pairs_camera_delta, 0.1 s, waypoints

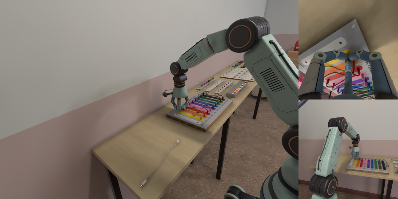R 183 59 907, 9 90 41, 25 -43 87, 6, tips 0 -11 133, 9 5 134, -9 6 133. Base. Camera 495, -9 -90 -42

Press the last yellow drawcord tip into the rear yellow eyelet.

position x=+2 y=+2 z=+1 rotation rx=-0.2 ry=-0.4 rz=-0.4 grip=-6 thumb thumb_x=+0 thumb_y=+12 thumb_z=-8 index index_x=-16 index_y=-9 index_z=-14 middle middle_x=+16 middle_y=-9 middle_z=-13 | base forward=+0 left=+0 turn_left=+0.0
